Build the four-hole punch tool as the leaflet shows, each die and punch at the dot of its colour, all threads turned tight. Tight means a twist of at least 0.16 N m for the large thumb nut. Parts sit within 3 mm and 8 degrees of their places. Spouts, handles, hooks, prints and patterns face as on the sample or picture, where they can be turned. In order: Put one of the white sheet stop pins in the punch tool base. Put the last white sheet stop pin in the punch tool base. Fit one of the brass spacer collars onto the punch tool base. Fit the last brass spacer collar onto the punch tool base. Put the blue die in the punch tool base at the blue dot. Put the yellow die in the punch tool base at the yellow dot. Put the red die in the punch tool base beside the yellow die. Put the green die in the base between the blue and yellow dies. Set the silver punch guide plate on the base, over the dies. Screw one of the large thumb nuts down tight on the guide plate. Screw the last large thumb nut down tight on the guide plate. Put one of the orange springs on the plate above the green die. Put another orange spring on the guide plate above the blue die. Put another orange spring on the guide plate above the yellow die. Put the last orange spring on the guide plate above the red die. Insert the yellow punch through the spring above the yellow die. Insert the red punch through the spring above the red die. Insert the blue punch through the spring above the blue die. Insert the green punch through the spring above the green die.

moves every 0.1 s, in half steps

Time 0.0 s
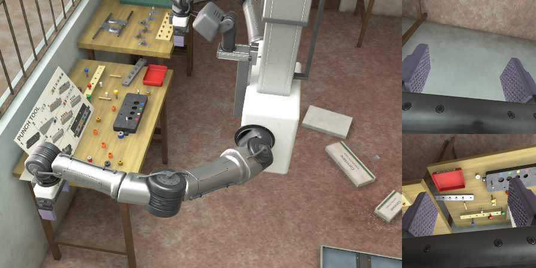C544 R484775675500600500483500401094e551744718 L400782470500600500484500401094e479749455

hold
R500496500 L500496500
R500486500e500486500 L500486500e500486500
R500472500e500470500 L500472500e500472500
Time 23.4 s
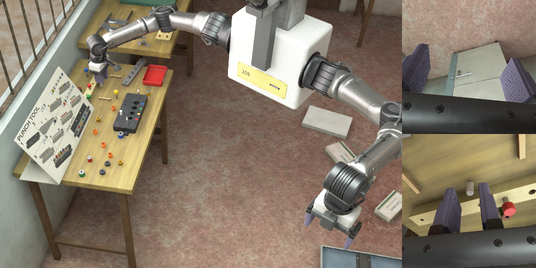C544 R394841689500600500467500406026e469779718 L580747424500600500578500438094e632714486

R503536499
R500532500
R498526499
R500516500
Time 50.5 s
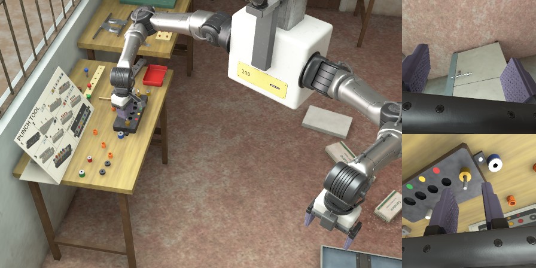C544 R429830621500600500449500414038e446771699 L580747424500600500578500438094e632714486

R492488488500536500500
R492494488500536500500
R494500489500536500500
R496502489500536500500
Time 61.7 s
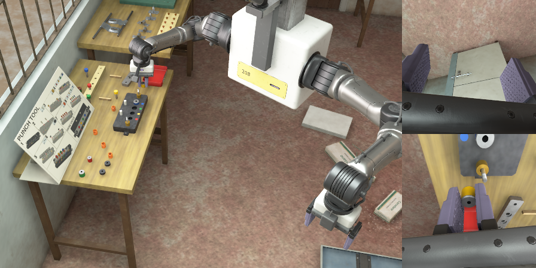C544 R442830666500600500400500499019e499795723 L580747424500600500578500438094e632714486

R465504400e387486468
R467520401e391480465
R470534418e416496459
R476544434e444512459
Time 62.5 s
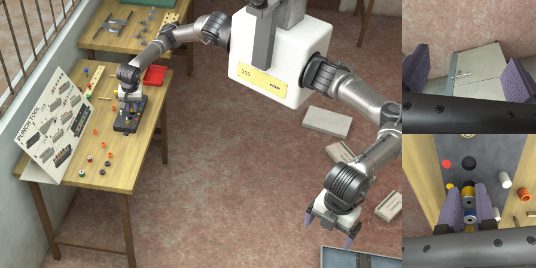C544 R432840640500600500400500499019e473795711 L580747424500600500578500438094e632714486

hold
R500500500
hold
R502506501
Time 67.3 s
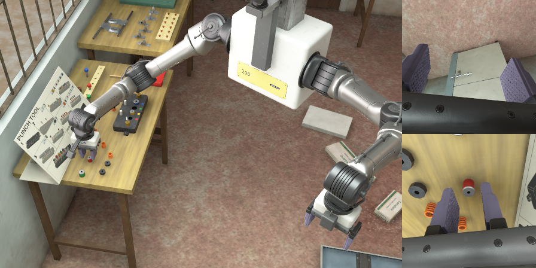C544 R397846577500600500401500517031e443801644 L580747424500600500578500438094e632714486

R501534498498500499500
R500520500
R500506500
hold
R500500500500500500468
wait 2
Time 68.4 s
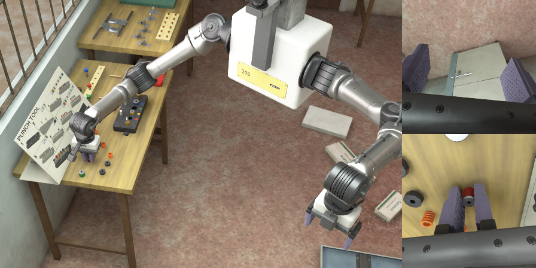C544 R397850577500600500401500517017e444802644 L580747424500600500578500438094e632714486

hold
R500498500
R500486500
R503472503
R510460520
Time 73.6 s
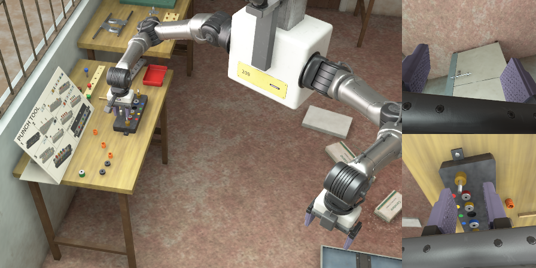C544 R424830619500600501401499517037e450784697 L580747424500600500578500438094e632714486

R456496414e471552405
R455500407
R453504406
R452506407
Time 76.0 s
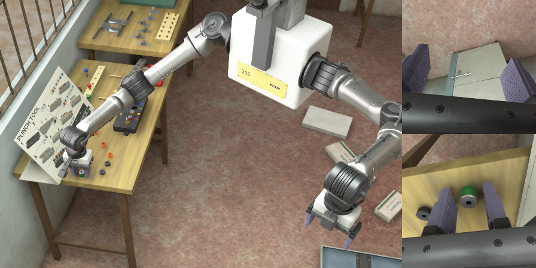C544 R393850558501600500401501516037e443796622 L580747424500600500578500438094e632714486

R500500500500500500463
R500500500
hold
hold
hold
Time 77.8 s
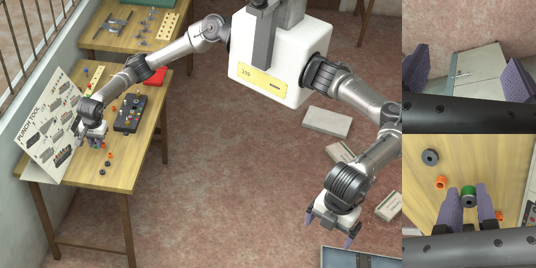C544 R405836586500600500401500516021e442799655 L580747424500600500578500438094e632714486

R544480600
R546482601e516474613
R545484602e520464613
R545488602
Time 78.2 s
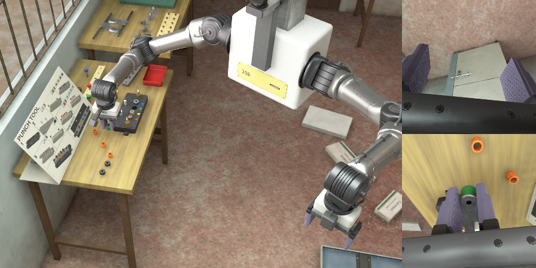C544 R414833605500600500401500516021e445793680 L580747424500600500578500438094e632714486

R542490599e515416611
R538492586e511410591
R532496570e516430571
R529498562e533474557
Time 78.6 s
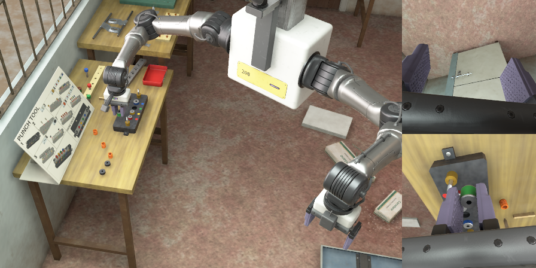C544 R423831625500600500401500516021e449776700 L580747424500600500578500438094e632714486

R533502571e567526560
R539508586e592546567
R541520592e596538564
R534530584e593536552
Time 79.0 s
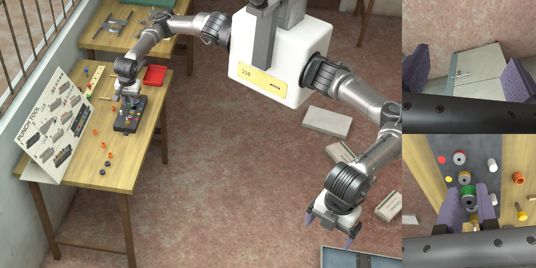C544 R431834643500600499401500516021e466782714 L580747424500600500578500438094e632714486

R522538557e570532530
R513542528
R505530509
hold
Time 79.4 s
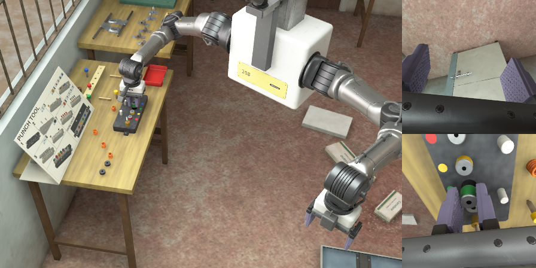C544 R434841648500600500401500516021e476787718 L580747424500600500578500438094e632714486

hold
hold
R500506500
R500512500
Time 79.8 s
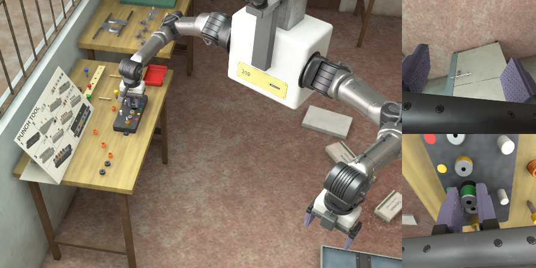C544 R434842649500600500401500516021e476787718 L580747424500600500578500438094e632714486

R500512500
R500508500
R500506500
R500508500
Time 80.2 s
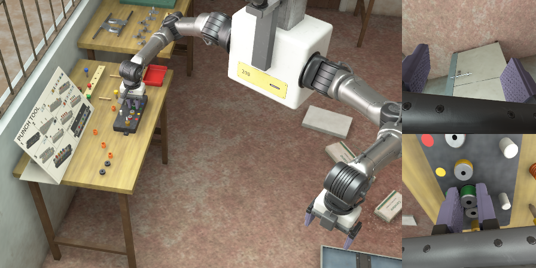C544 R434844649500600500401500516021e476788718 L580747424500600500578500438094e632714486

R500514500
R500518500
R500512500
hold
hold
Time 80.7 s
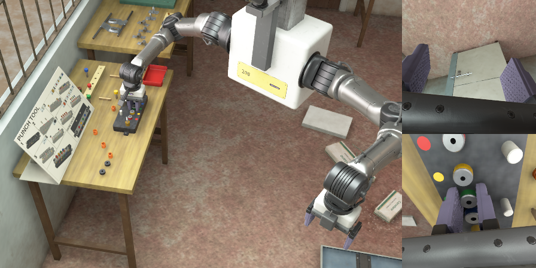C544 R434846649500600500401500516021e477789717 L580747424500600500578500438094e632714486

R500502500
R500500500500500500510
R500500500500500500509
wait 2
R500498500
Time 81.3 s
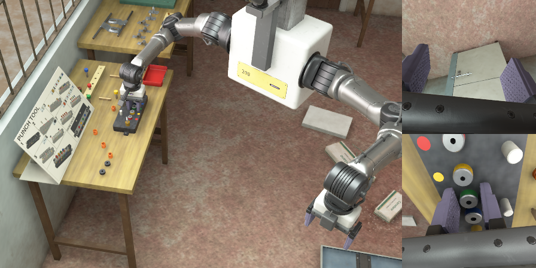C544 R434846649500600500401500516030e477789717 L580747424500600500578500438094e632714486

R500482500
R500462500
R500448504
R498446514500502500518
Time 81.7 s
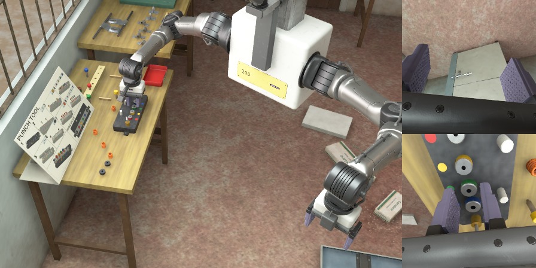C544 R434839649500600500401500516030e476786718 L580747424500600500578500438094e632714486

R496454542
R494466570500504500500
R492480593500508500500e567500531
R488492607502508501500e578522521
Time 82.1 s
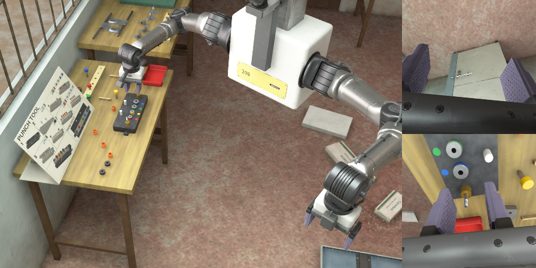C544 R433831659500600499402500519040e486785724 L580747424500600500578500438094e632714486

R489502610502508501500e575522515
R489510610501508498500e564510514
R486514610500508500500e558520503
R486518610502508501500e548518500
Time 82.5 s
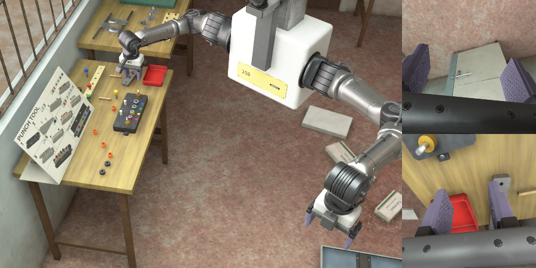C544 R430832686500600499403500526048e501789727 L580747424500600500578500438094e632714486

R490524608502508501500e539510502
R488526607502508501500e529520494
R490530599502508501500e520522490
R491536586500506500500e511510496
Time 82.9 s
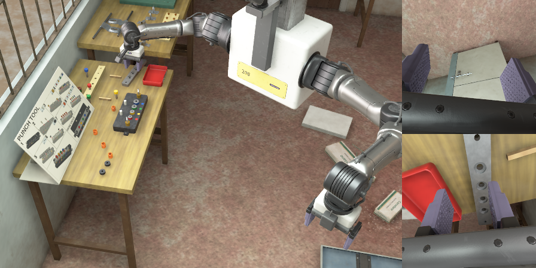C544 R428838709500600500405500531048e508793726 L580747424500600500578500438094e632714486

R493536558500504500500e503504499
R495530531e500506496
R498518508
R500508500
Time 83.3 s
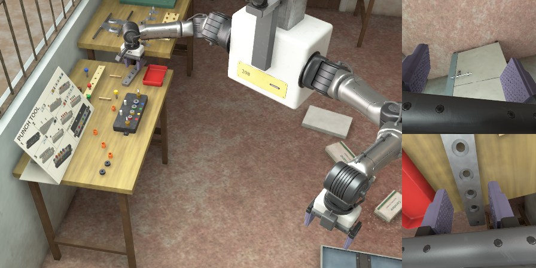C544 R427844717500600500406500533048e508793725 L580746424500600500578500438094e632714486

hold
hold
R498516499
R498534499
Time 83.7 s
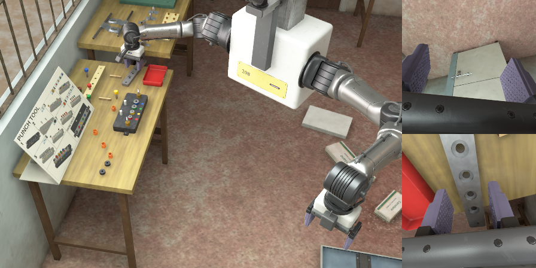C544 R427845718500600500406500533048e508794725 L580747424500600500578500438094e632714486

R500540500
R500536500
R500522500
hold
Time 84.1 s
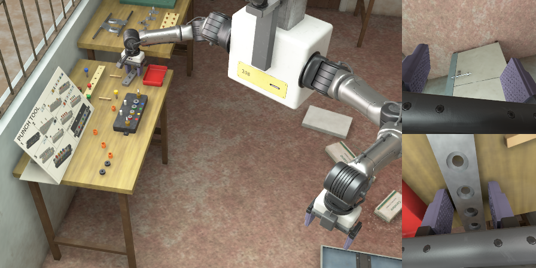C544 R427852718500600500406500533048e507796723 L580747424500600500578500438094e632714486

hold
R500498500502502501460
R500500500502502501460
R500500500500500500460
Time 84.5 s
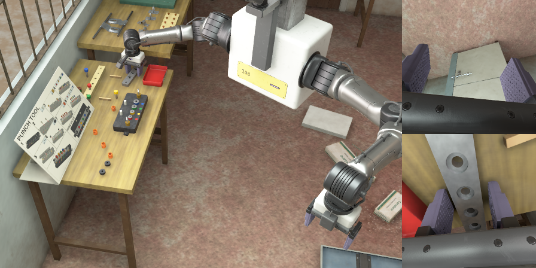C544 R427852717500600500406500534048e508796723 L580747424500600500578500438094e632714486

hold
R500498500500500500460
hold
R500496500
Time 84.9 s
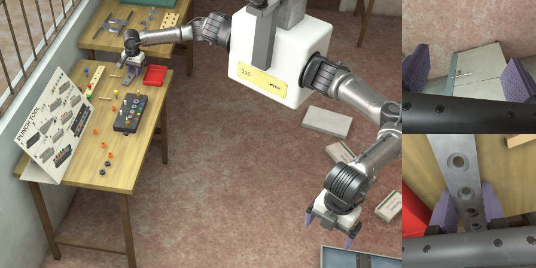C544 R427852717500600500406500533033e508796723 L580747424500600500578500438094e632714486

R498484499
R499468497
R493462486
R490462473
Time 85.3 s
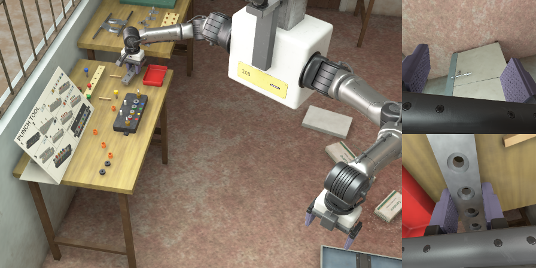C544 R427848716500600500406500534033e508795724 L580746424500600500578500438094e632714486

R489474457e489508495
R490484449
R491484452
R492472461
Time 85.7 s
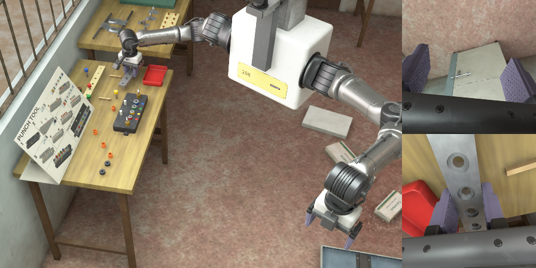C544 R425844705500600500406500534033e505796723 L580746424500600500578500438094e632714486

R493456477
R496446485
R502440486500498500500
R506440477500496500500
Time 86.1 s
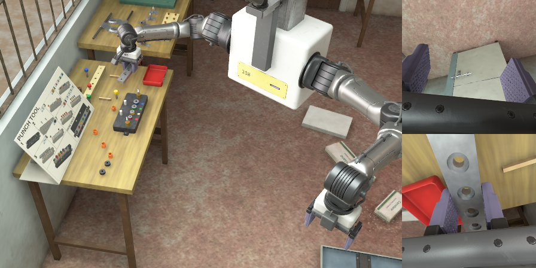C544 R425834701500600501406500533033e503794724 L580747424500600500578500438094e632714486

R509448456500494500500
R513458433500492500500e485504493
R517470411500490500500
R517482397498488499500
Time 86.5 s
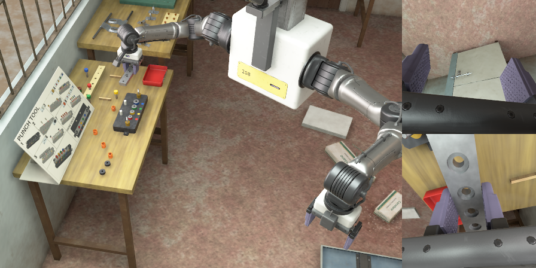C544 R428827688500600501404500528033e500794724 L580746424500600500578500438094e632714486

R516490393498488499500
R515492392500490500500e446486493
R515494392500492500500e436480490
R512496393500492500500e430490479
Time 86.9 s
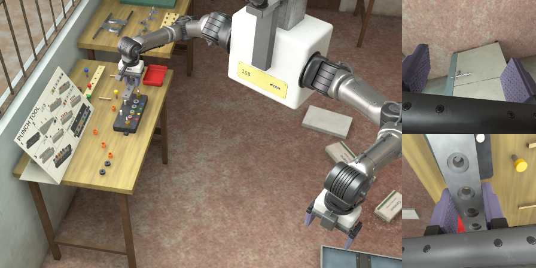C544 R432827662500600501402500520033e489793721 L580747424500600500578500438094e632714486

R509500399497492501500e424478478
R505504412497494501500e426470479
R499510440e446484479
R494514466
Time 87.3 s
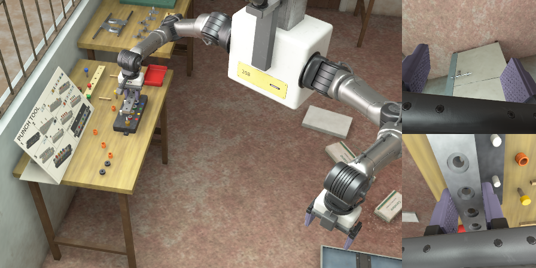C544 R434829646500600501401500517033e475789716 L580747424500600500578500438094e632714486

R496512485
R497506497
R497502501500500500500
R497500501
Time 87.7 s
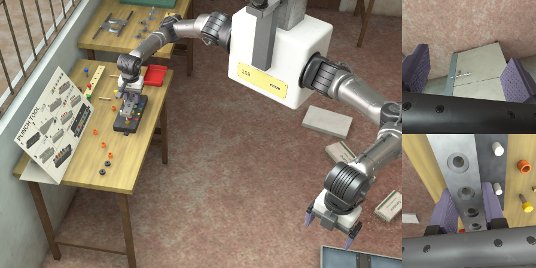C544 R433832644500600500401500517033e474789715 L580747424500600500578500438094e632714486

R498498499
R498498499
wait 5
R497492501
hold
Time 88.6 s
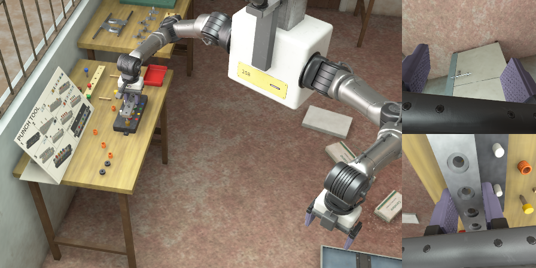C544 R433833644500600500401500517033e474790715 L580747424500600500578500438094e632714486

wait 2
R497496501
R497500501
R498504499502500501500
R498504499
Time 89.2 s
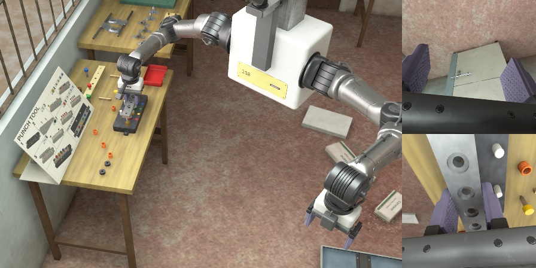C544 R433834644500600501401500517033e474790715 L580747424500600500578500438094e632714486

R498504499
R498504499
R498504499
R497504501
